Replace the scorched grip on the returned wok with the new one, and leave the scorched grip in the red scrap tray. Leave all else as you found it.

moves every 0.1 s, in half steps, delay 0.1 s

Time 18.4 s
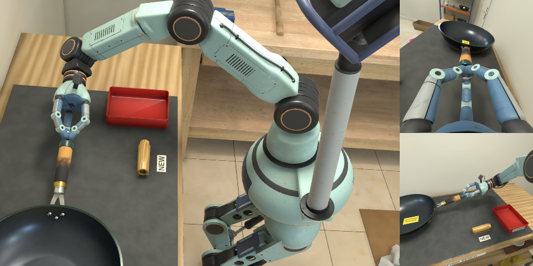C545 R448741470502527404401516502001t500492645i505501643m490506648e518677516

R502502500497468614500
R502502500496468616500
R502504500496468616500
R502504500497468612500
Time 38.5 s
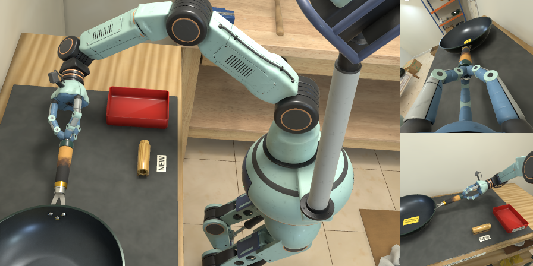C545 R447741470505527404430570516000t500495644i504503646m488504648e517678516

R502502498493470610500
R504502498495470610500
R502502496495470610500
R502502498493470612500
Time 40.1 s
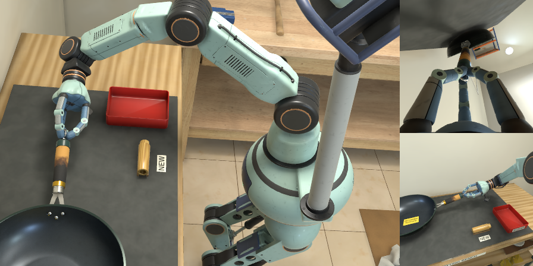C545 R448742472504527404562424482002t500494644i502505645m484500648e517679517

Rt500473503i525512502m487517499
Rt500471504m487519501
Rt500486501m492509500
Rt500498500m498502500
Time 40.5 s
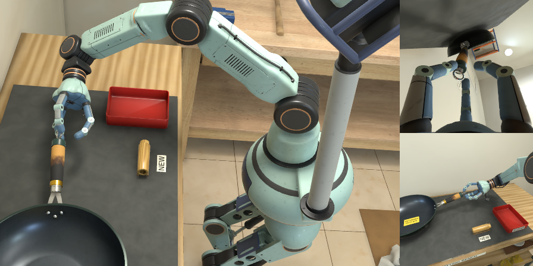C545 R448742473504527404563425481044t500468646i524514646m474515646e517679518

Rt500504500
hold
R500500500500500498500
R500500500500506480500
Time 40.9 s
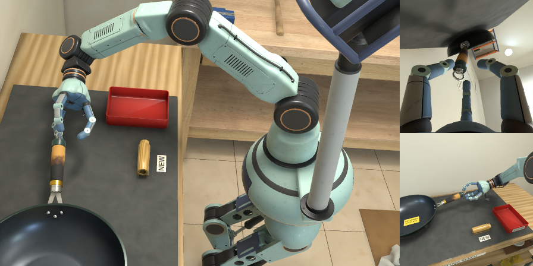C545 R448742473504527404563425482050t500467646i528516646m471517646e517679517

R500498500502512454500
R500498500502520426500
R500498498504526404500
R500500498505530392500
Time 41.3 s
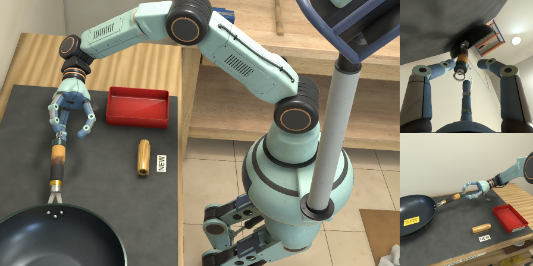C545 R448742473504526404534409476049t500467646i528516646m471517646e517679517

R500498500505530388500
R500498500505530388500
R498498500505530392500
R498498500503524412500
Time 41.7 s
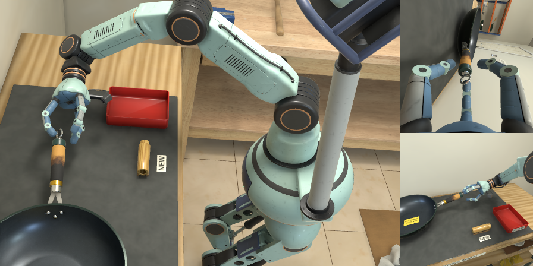C545 R448742472504527404451416475049t500467646i528516646m471517646e517678517

R500500500502518432500
R500500500501510464500
hold
R500500500500500498500
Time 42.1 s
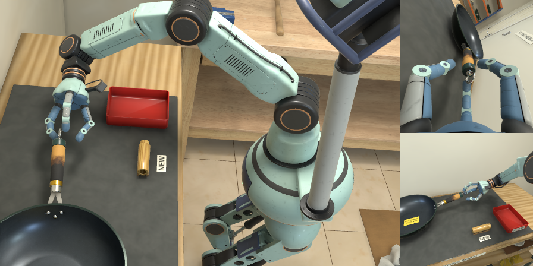C545 R447741472504526404414451483049t500467646i528516646m471517646e517678517

hold
hold
R484500499500506478500t500504500i497498500m503498500
R472502498502512454500
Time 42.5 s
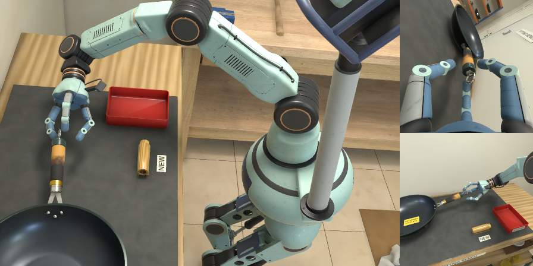C545 R447741472504526404414452483049t500467646i528516646m471517646e517679517

R478502498504516432500t500505500i496498500
R492500499505520418500t500504500i496498500m503498500
R500500500505522412500m503498500
R500500500505522410500t500504500i497498500m503498500
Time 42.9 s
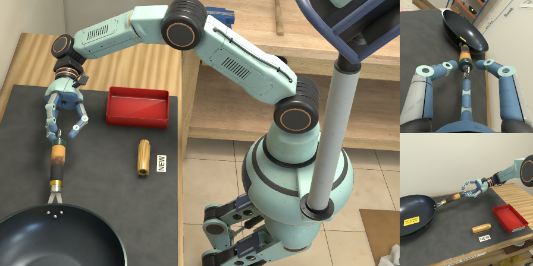C545 R443741472506526404400497493041t500473646i524514646m474515646e515683517

R498500500506522408500t500504500i497498500m503498500
R500500500507522412500t500504500i497498500m503498500
R504502498506518430500t500504500i496498500m503498500
R506502495504514448500t500504500m503498500
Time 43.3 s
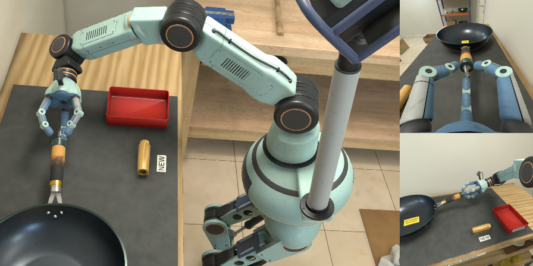C545 R444742472507527404420559510032t500477646i521512646m478513646e514684517

R504502496502508472500t500504500i496498500m503498500
Rt500504500i496498500m503498500
Rt500504500m499501500
Rt500504500i496498500
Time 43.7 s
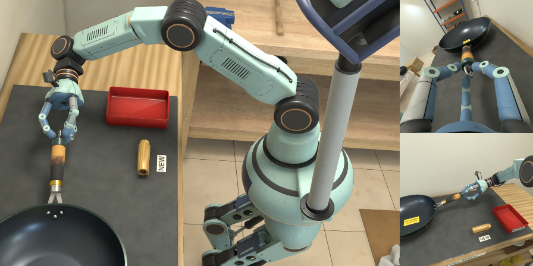C545 R444742471507527404438577516023t500482646i517510646m481511646e515683517

Rt500504500i496498500
Rt500504500i496498500
Rt500504500i496498500
Rt500504500i496497500
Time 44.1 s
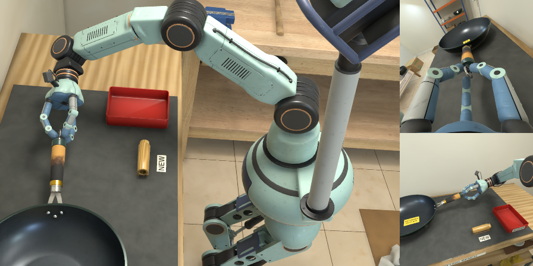C545 R444742471507527404437576516018t500487646i513508646m480512646e515683517

R500500500500498502500t500504500i496497500m499500500
R500500500498492522500t500504500i496497500
R500500500496486548500t500505500i501500500
R500502498494480576500t500505500
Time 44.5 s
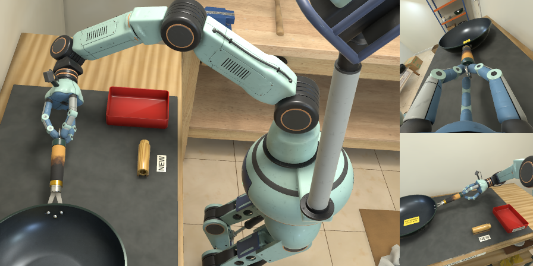C545 R444742472508527404432572514013t500491647i510506647m479512646e514683517

R498502498492476592500t500504497i492495495m507496497
R498502500492472600500
R498502500491472604500t500503498i491493496m507496498
R498502500492472602500
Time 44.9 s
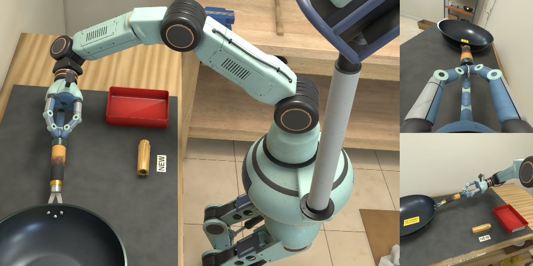C545 R444742471508527404401517497006t500495645i506506645m483510644e514684517

R498502500492472602500t500503499
R496502500492472602500
R496500500494472602500t500505498i498493498m501500500
R496500500494472602500t500505498m502499499
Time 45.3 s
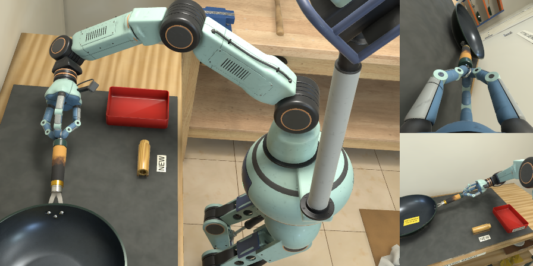C545 R443742472508527404420444478003t500494646i500507644m486508644e514684517

R498498500491472604500t500507497i500491498m504499499
R498498500491472604500t500509496i501490498m506498498
R498498500492474600500t500511494i501488498m508497497
R498498500494480578500i502487498m510497495
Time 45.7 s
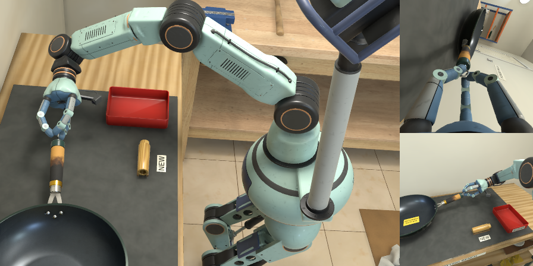C545 R443742472508527404486405472011t500491648i493510641m482507645e514684517

R498500502496486552500t500514492m512497495
R500500502497490538500t500510495i498491497m510498496
R500500502497492534500t500511494i497490496m511497495
R500498500497492534500t500501499i508496503m501503501
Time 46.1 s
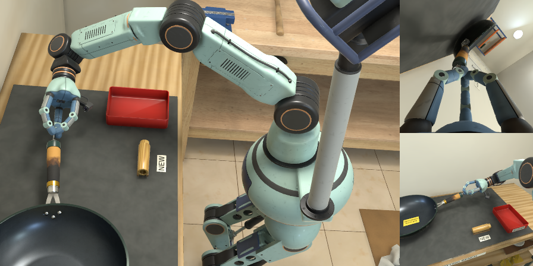C545 R443742472507527404532408476002t500496646i495505641m485505644e514684517

R500498500497490534500t500507495i500492498m509498496
R500498502497488538500t500499500i509497504m500504501
R500498504497488540500t500503499i504499503m503501500
R500500504498494528500t500497500i510502504m500503500
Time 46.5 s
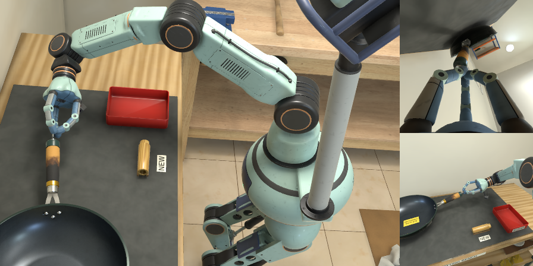C545 R443741473507527404558420482003t500494646i496505642m484507645e514684518

R500500504t500485501i521508505m494505501
Rt500477500i529513504m489507501
Rt500476500i526510502m488507501
Rt500480499i516506500
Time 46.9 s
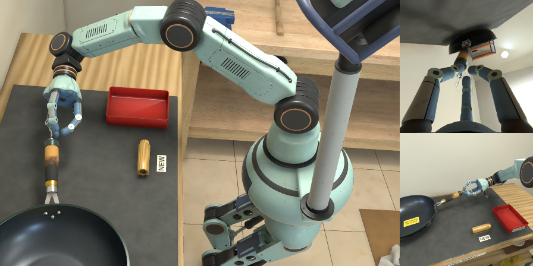C545 R443741473507527404567428484022t500482647i512510646m480512646e514684518

R500500500500500498500t500491499m496502500
R500500500502504478500t500499500
R500500500504512454500
R500500500506520424500
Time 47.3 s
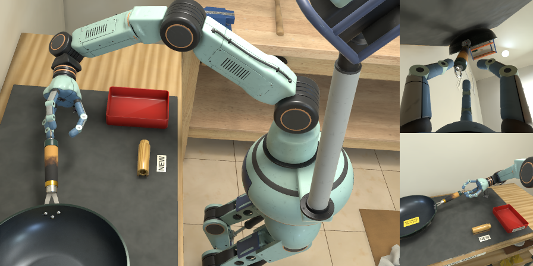C545 R443741473507527404562424483050t500465646i528516646m472516647e514684518

R502500500508526400500
R502502500509530388500t500501500
R502502500509532388500
R502500500509532386500
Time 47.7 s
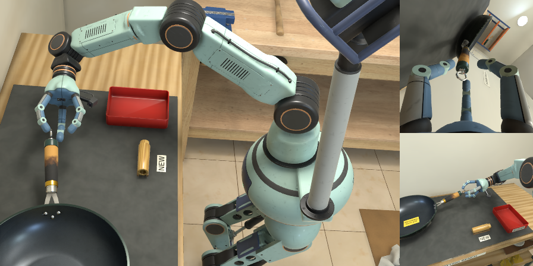C545 R443741473508527404497404472049t500467646i528516646m472516647e514684518

R502500500507530388500
R502500500506524408500
R502500500506518432500
R502500500503510464500
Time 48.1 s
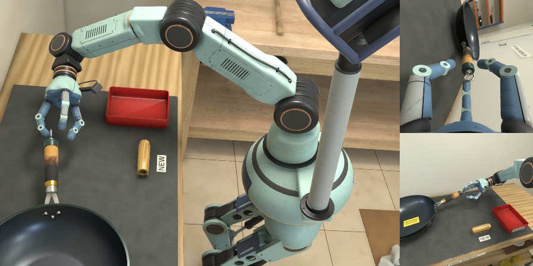C545 R443741473508526404425438477049t500468646i528516646m471517647e514684518

R500500500501504486500
hold
hold
R500500502t500504500i496498500m505497500
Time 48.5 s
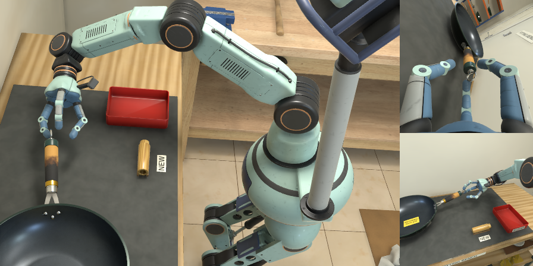C545 R443741474508527404415452480049t500468646i528516646m471517647e514684518

R500498506t500505499i494497498m507496498
R499496512t500512496i485491494m516491493
R501494518t500518493i477487489m525486488
R500494522t500516493i480489490m522488488
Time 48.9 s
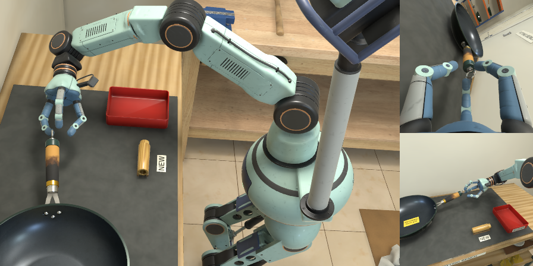C545 R443741475508527404415452480031t500476644i519511643m479511644e514684519

R498494524t500493504i509505505m492505505
R496494522
R498494520
R499496514m493504502
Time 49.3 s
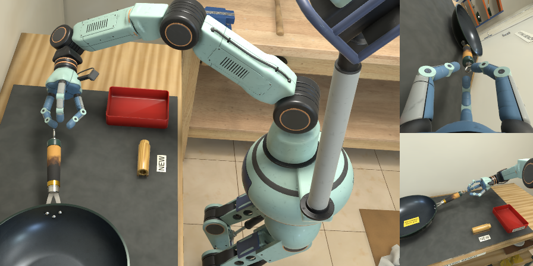C545 R443739480508527404415452480031t500475646i519511645m480511646e514685521

R499498508t500499499
hold
hold
Rt500499500
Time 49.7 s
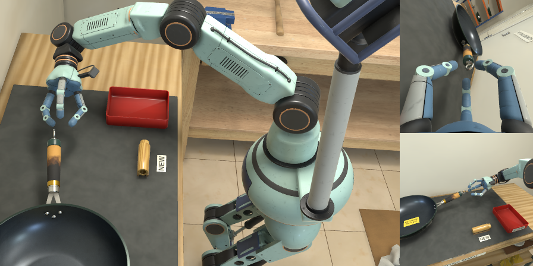C545 R443739482508527404415452480038t500473646i524513647m476514646e514685522

hold
R498500500500500498500
R496500498501502490500t500505499i493496498m507496498
R492500495502504476500t500503500i498499500m502499500
R489502489504510456500t500507498i490494496m509495497
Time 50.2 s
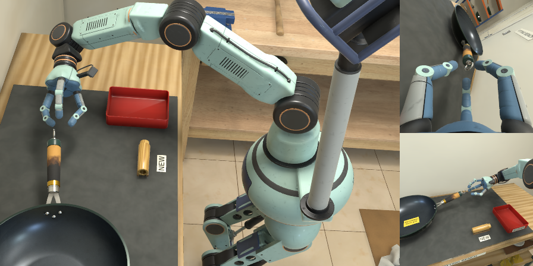C545 R442739482508527404412457480034t500474646i521512646m479512646e514686522

R489504483505514438500t500498501i501501501m499501501
R492506477508518422500t500499501i502502501m498501501
R494506475509520412500i505503502
R498508474510522406500
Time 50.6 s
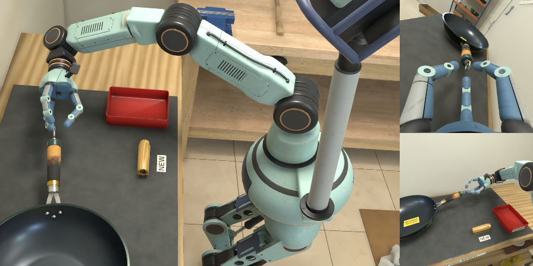C545 R440740478511527404401505490032t500475646i520512646m480512646e512689520

R502508474512522409500t500505500i497498500m503498500
R504506476511518417500
R504504480510516429500t500505500m504498500
R501504486506512446500t500505500i496498500m504498500
